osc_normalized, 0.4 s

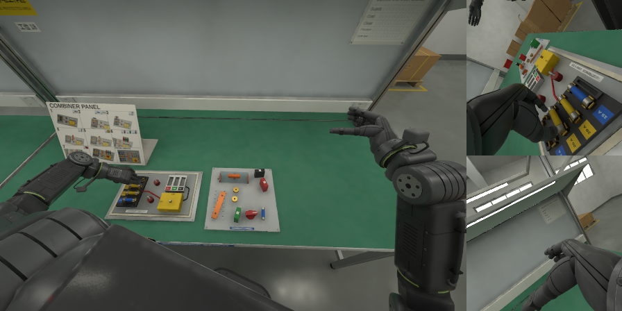R 539 -107 1282, 42 87 -26, 91 -41 9, 81, tips 13 -10 103, 18 89 104, 3 90 105, -11 90 102, -24 88 86. L 306 575 912, 23 8 -97, -33 95 0, 19, tips 13 -17 105, 13 -59 105, 5 -37 62, -8 -34 55, -18 -33 50. Base. Camera 124 30 1548, 59 23 -77, 37 -93 0

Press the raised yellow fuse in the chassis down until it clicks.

[0.000, 0.000, 0.000, 0.000, 0.000, 0.000, -1.00, 0.000, 0.000, 0.000, 0.000, 0.000, 0.000, 0.000, 0.000, 0.000, 0.000, 0.000, 0.000, 0.000, 0.000, 0.000, 0.005, -0.002, -0.021, 0.000, 0.000, 0.000, 0.89, 0.000, -0.042, -0.012, 0.007, 0.051, -0.012, 0.000, 0.000, 0.000, 0.000, 0.000, -0.007, -0.006, 0.002, -0.006, 0.000, 0.000, 0.000]
